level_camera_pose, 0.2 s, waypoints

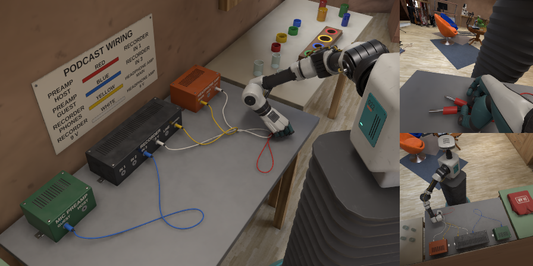R 343 1099 1217, 33 90 28, 65 -1 -76, 12, tips 17 28 107, 18 67 107, 6 43 74, -10 41 66, -21 39 60. Base. Camera 1106, 0 67 74, 100 0 0
R586775554533590528565499424012t500500500i500500500m500500500r500500500l500500500 B500500500

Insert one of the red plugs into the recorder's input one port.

R585775554533590528565500424012t499500500r500500499
